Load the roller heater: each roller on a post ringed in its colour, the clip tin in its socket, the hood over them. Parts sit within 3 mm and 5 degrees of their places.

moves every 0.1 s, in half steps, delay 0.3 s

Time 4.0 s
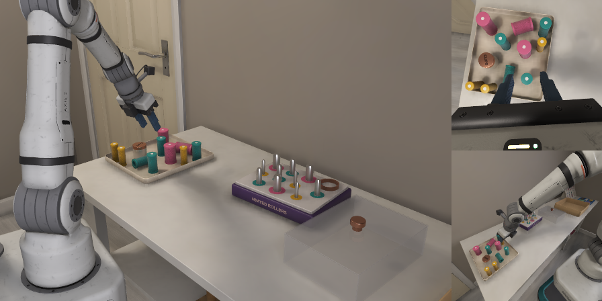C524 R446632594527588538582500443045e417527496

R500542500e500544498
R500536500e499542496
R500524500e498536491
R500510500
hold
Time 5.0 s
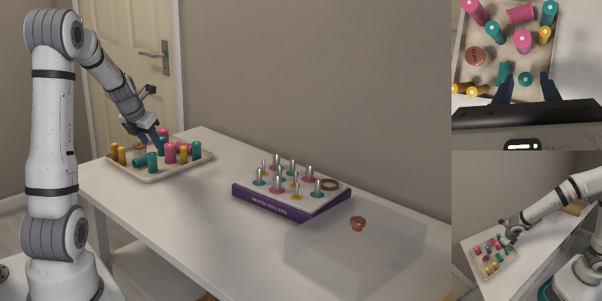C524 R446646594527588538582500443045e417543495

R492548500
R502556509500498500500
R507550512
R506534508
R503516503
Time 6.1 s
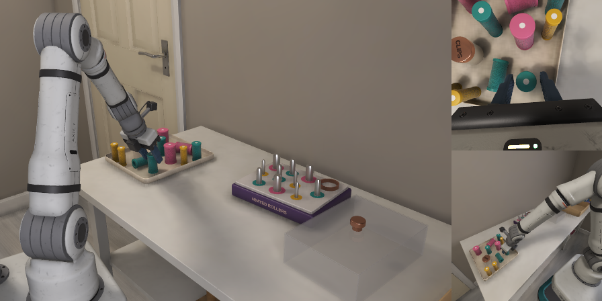C524 R445659595526588539583500444045e419546503

hold
hold
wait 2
R500480500
R500458500
R500430498
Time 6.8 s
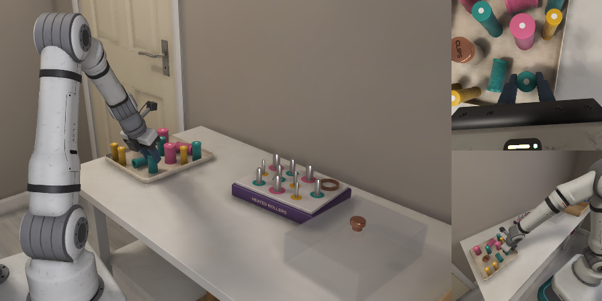C524 R445659595526588539583500444031e419546503

R502410499500502500500
R516398496500504500500
R533400492500508500500
R562422484500514500500
R586446476500520500500
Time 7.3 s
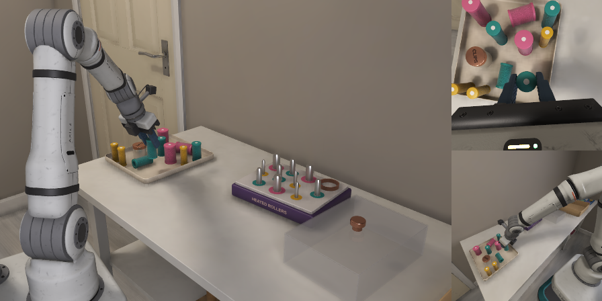C524 R446644595526588538583500444031e417543496

R604472472500522500500
R610488472500522500500
R610498472500524500500
R611500470500524498500
R611500470500524498500
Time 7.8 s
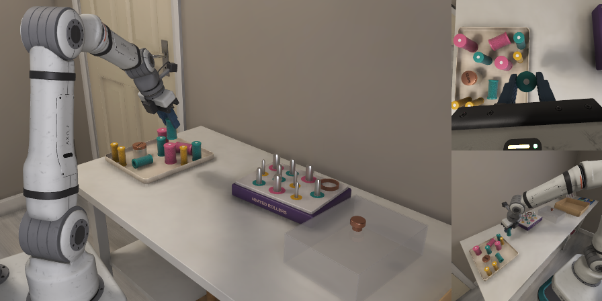C524 R465628590531589534574501432031e419541488

R611500470499522498500
R611500470498522500500
R611500470500524500500
R611500470500524498500
R610500472500524498500
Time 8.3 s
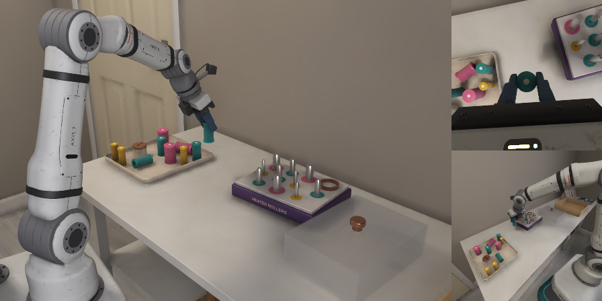C524 R494628582538589527558500419031e427543491

R608498471500522498500
R609498469500522500500
R609500469500522500500
R608502471500518498500
R604508472499514498500
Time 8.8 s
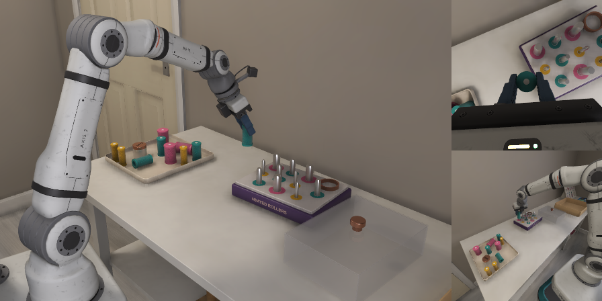C524 R522629574542589519540500409031e438547496

R595512474
R570520482500504500500
R542524490
R516516496
R505506497
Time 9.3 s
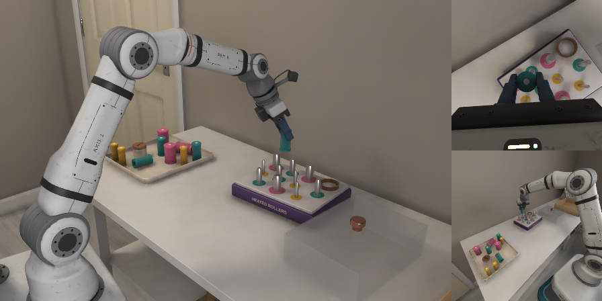C524 R548631567544589513529500404031e452554500

hold
hold
R500506502
R499514504
R500520502
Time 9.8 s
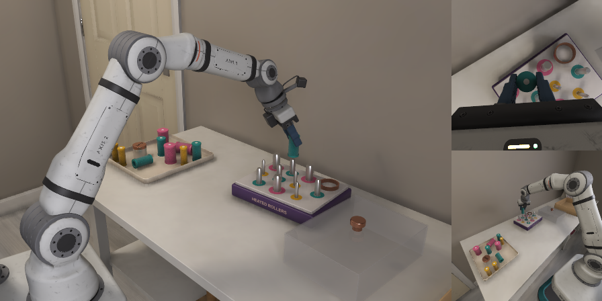C524 R552634566544589513528500404031e456556501

R500522500
R500528500
R500536500
R498540500
R498538500
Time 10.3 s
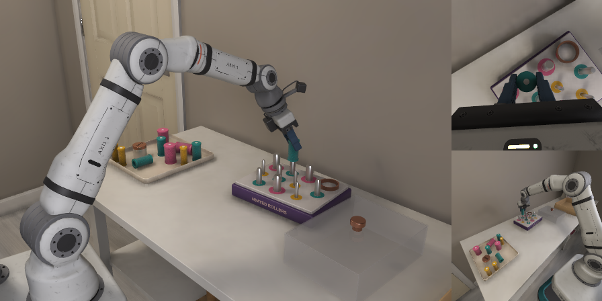C524 R552638566544589513528500404031e457557502

R500534500
R500526500
R500514500
hold
R500502500
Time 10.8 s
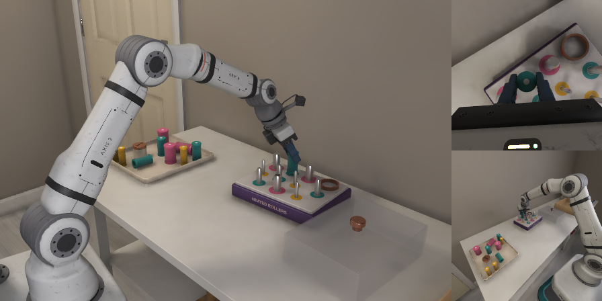C524 R552647566544589513528500404031e459559504

hold
R500502500500500500510
R500502500500500500508
hold
hold
hold
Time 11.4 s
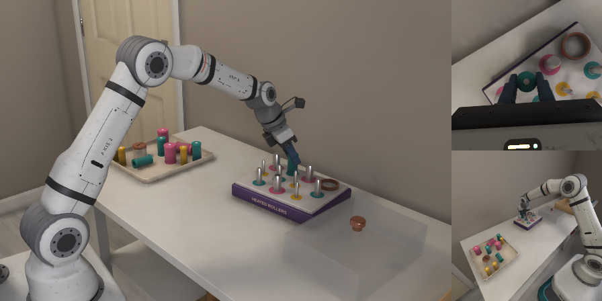C524 R552648566545588513528500404031e459559504

hold
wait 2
R500484500
R498466500
R493444502
R485434509500500500506
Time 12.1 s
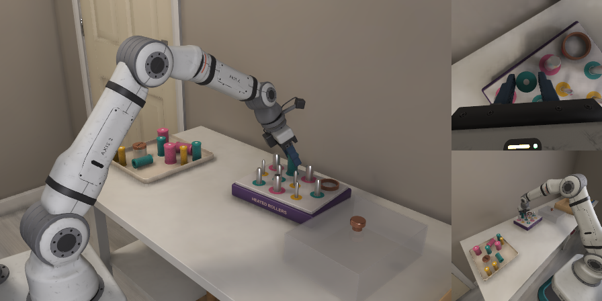C524 R552649566545588513528500404039e460559504

R459438525500496500500
R430454542500492500500
R410476556500486498500
R403492558500482498500
R403500560500480498500
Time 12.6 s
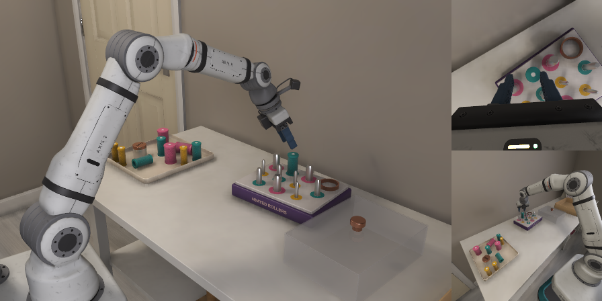C524 R546635570544588514530500405045e455556502

R402500562502478500500
R402500562502478500500
R403500560502478500500
R401498560500478498500
R401500560500478498500
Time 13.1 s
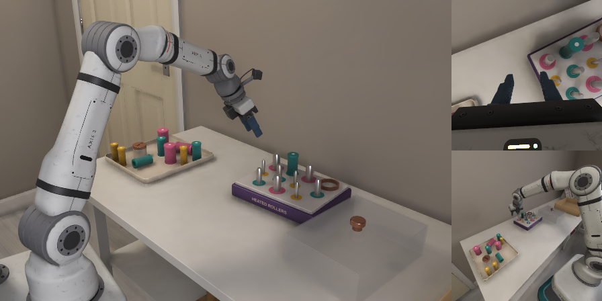C524 R521633585543588522545500411045e443551503

R403500560500478498500
R403500560502478500500
R403502560502478500500
R405510557502480500500
R422536547500484500500
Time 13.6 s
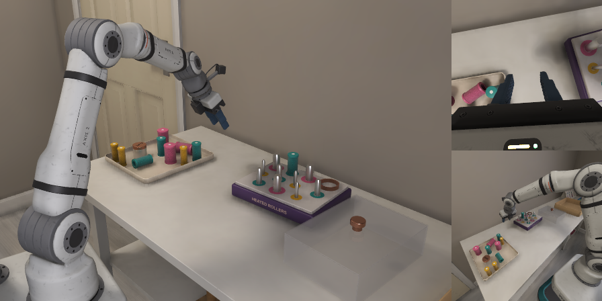C524 R496633601539587530562500421045e434549505

R447562532500490500500
R473566518500494500500
R490550506
R500526500
R500508498
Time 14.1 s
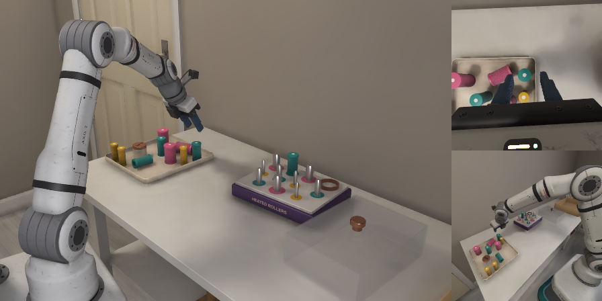C524 R477641613535587536572500431045e429551511

R500500500
hold
R502502500
R503516503
R508532508
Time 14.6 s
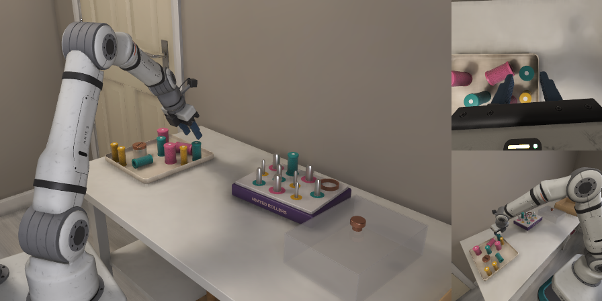C524 R476646613535587536573500431045e429553514

R511548513
R511550513
R510542511
R507530506
R503514503
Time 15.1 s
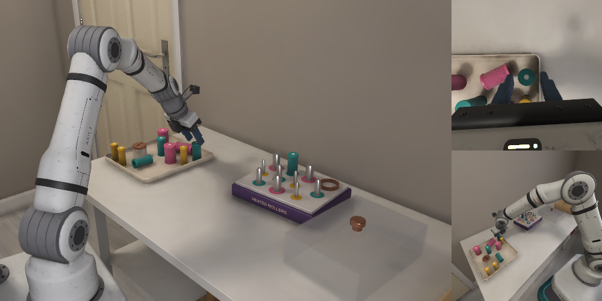C524 R478654615534587536572500431045e431555517

hold
hold
R500500500500500500481
hold
hold
hold
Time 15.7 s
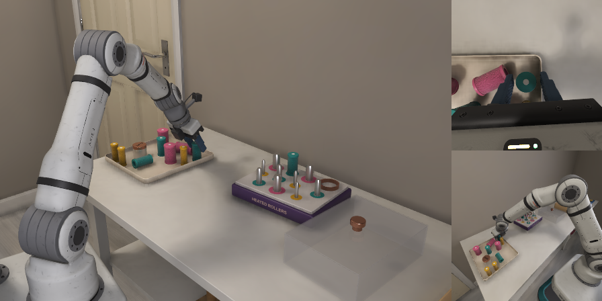C524 R479659616535587536572500431045e432558521

hold
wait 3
R498480500
R498458500
R500426498
R503404495500502500500
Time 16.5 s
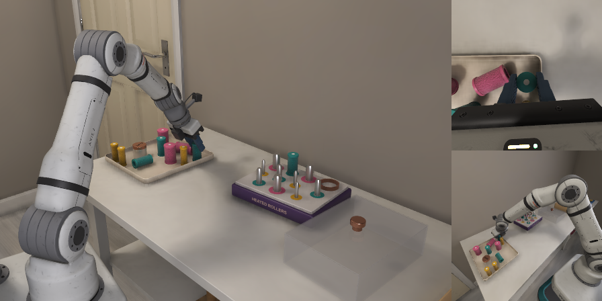C524 R479659616535587536572500431031e432558521

R519390482500506500500
R538392464500512500500
R564420440500518500500
R584454418500524500500
R597482409500526500500
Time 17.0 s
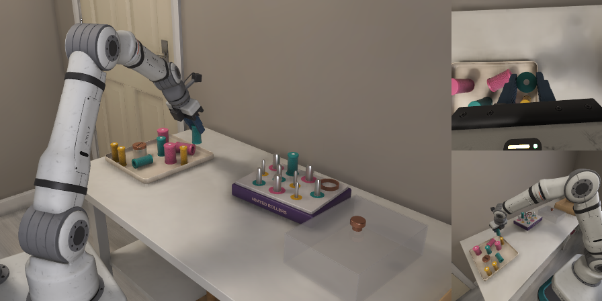C524 R481640615535587536571500430031e430553514

R600494405500526500500
R600500405500528500500
R600500405498528500500
R600500405498528500500
R600500405498528500500
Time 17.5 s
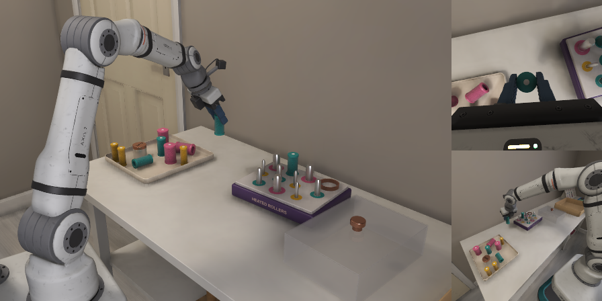C524 R499628598540587530558501419031e433548502

R598500405500528498500
R598500405500526498500
R598500405498526500500
R600500405498528500500
R600500405500526500500
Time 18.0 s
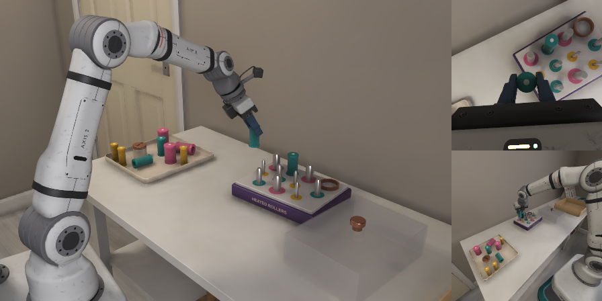C524 R527628570547587518534501406031e440547495

R595500406500522498500
R590506413499516498500
R578512427498510500500
R556522448
R532524469
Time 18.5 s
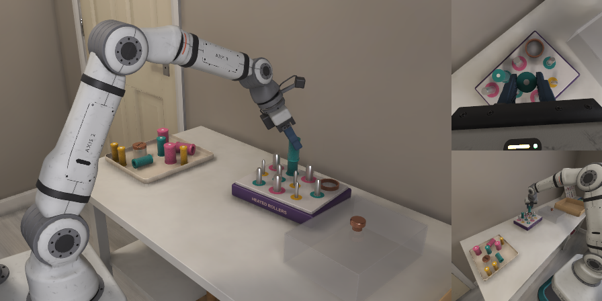C524 R550628548549587508514501401031e450549491

R512518486500500498500
hold
hold
hold
hold
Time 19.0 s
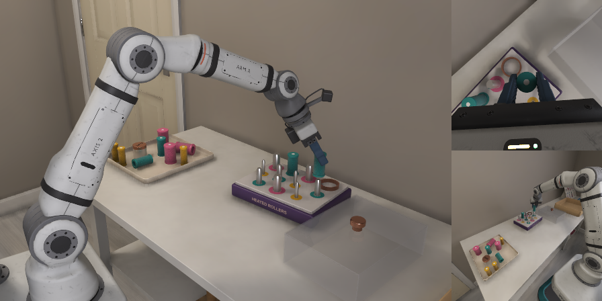C524 R564633534549587504508500400031e458552489

hold
R500508502
R500516502
R500520502
R500520500
R498528500
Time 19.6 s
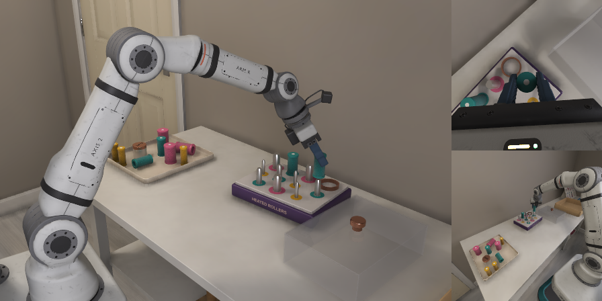C524 R564634534550587504508500400031e458552489

R498536500
R500540500
R500538500
R500534500
R500526500
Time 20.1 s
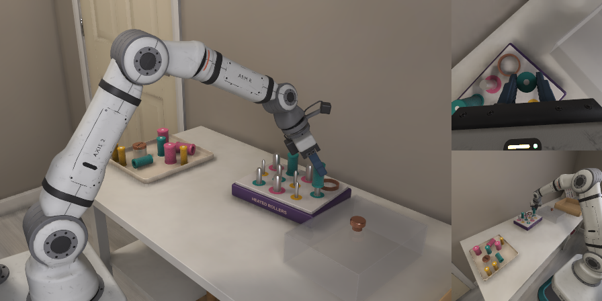C524 R564642534550587504508500400031e459554491

R500514500
hold
hold
R500504500500500502510
R500504500500500502508
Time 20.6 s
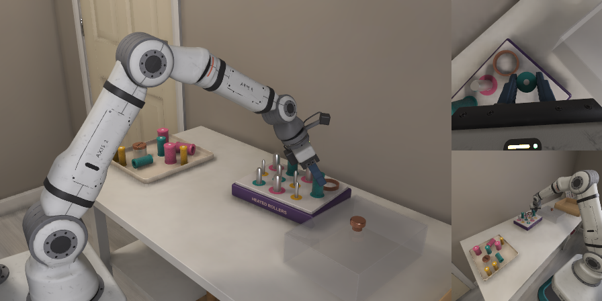C524 R564648534550586504508500400031e462555492

hold
hold
hold
hold
hold
R498498500
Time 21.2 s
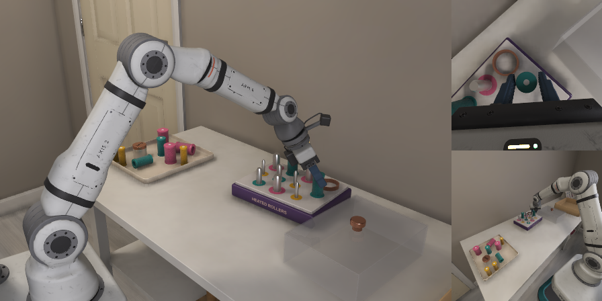C524 R564649534550587504508500400039e462556492

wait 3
R500484500
R500464500
R495442503
R484432513500500500506
R452440535500496500500
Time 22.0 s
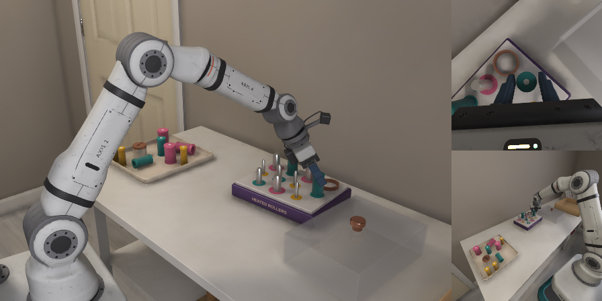C524 R564646534549587504508500400039e462555492

R421456561500492498500
R399478576500486500500
R393492581500482500500
R393500583500476500500
R390502584500472500500
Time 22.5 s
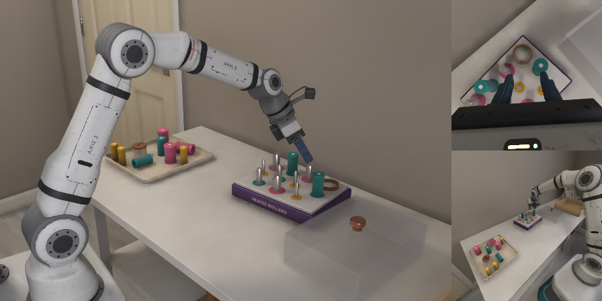C524 R553633543550586506512500401045e452550491

R390502586500472502500
R390500586501472502500
R390500586502470500500
R390500584502470500500
R390500584500470500500
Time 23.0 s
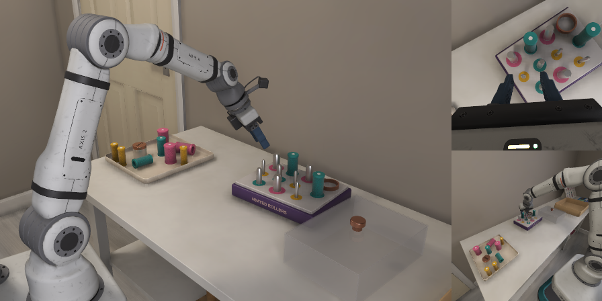C524 R525632565548586516533500406045e439546492

R390500584500470502500
R390500584500470502500
R390500584500470500500
R390500586502470500500
R388500585502472500500
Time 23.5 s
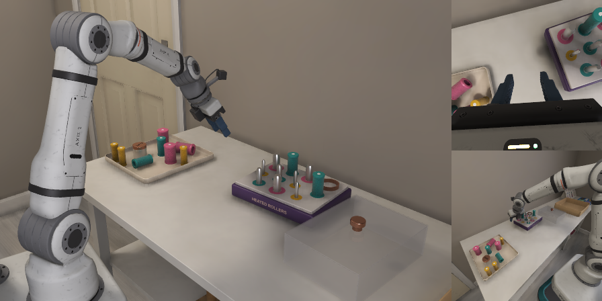C524 R497632586542586528557500418045e431545495

R389500584502472500500
R389500584500472502500
R390502584500474502500
R395508581500478500500
R414536565502484500500
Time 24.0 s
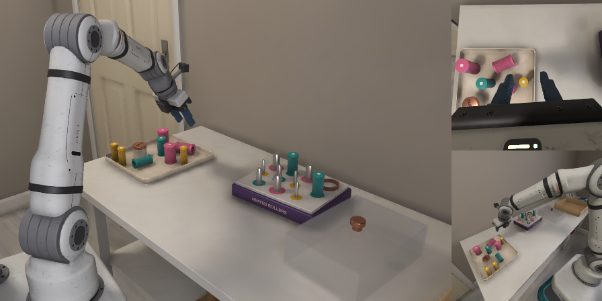C524 R468633608534586538576500435045e424546502

R439562545
R469566523500496500500
R490552508500498500500
R500528500
hold
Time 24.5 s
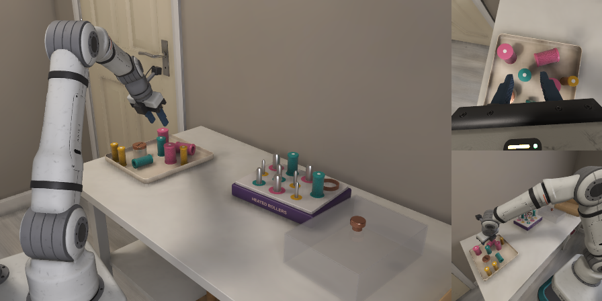C524 R447641625528586542584500446045e419552514

hold
R500498498
hold
hold
R503516505
R506532510
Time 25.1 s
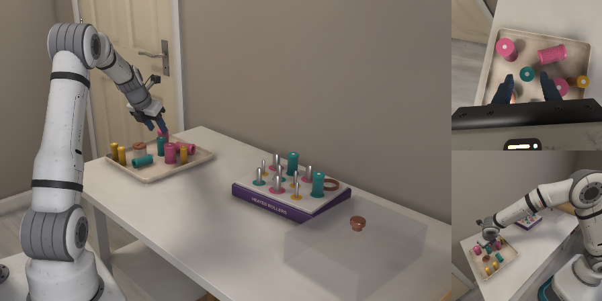C524 R447646625527586543584500446045e419554518

R509548513
R509552513
R508544510
R504530507
R501512502
hold
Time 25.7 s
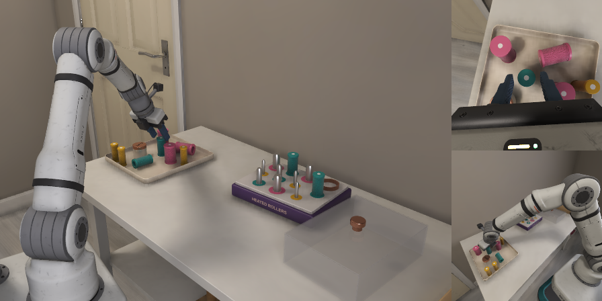C524 R448655627527586543584500447045e420557523

R500500500
R500500500500500500480
hold
hold
hold
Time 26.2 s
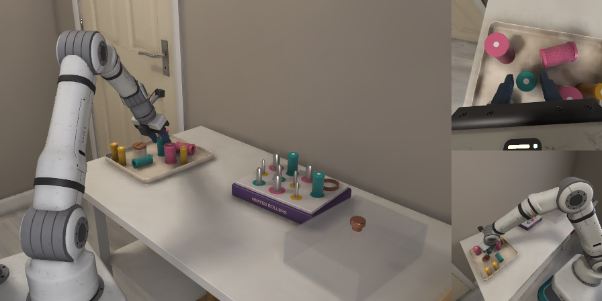C524 R449659628527586543584500447045e421559525

hold
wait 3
R500482500
R500460500
R500428498
R505406497500502500500
